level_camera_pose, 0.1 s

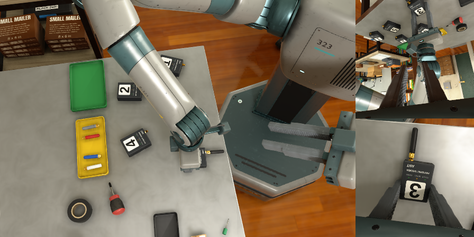R 25 915 264, 0 100 0, 7 0 -100, 54. L 193 638 232, -78 51 36, -40 3 -91, 30. Camera 1750, 0 92 39, 100 0 0
R506729316500600500507500400054 L548659308422551536460503409030

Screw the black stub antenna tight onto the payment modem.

R506729316501600500507500400076
